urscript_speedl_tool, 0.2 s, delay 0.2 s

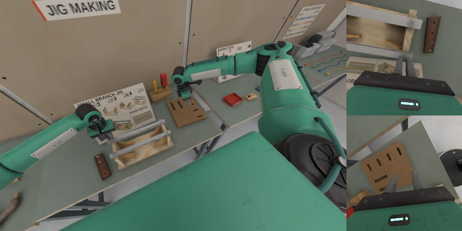R 102 549 540, 34 94 4, 9 0 -100, 38. L -347 590 305, 0 100 0, -90 0 -43, 10. Base. Camera 766, 0 79 61, 100 0 0

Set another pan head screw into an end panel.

speedl(in_tool([0.000, 0.000, 0.000, 0.00, 0.00, 0.00]), a=5) # right
rq_move(166) # right
speedl(in_tool([0.003, 0.003, 0.038, 0.00, 0.01, 0.00]), a=5) # left
rq_move(196) # left
set_base([0.000, 0.000, 0.00])
